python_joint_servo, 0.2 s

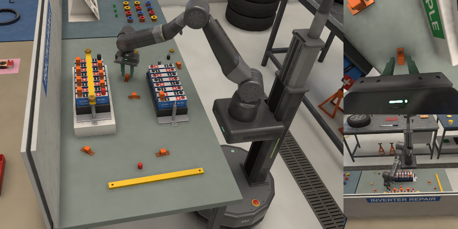R joints 20 50 64 0 66 -86, 606 -272 21, 0 0 -100, 91 -41 0, 34. Torso joints 407. Base. Camera 765 1121 1067, -21 -70 -68, -97 21 8
arm.servo_j([0.354, 0.868, 1.116, -0.002, 1.159, -1.505])
arm.gripper.move(0.034)
torso.move(0.407)
base.move(0.000, 0.000, 0.000)

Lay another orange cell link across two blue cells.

arm.servo_j([0.355, 0.883, 1.125, -0.002, 1.135, -1.507])
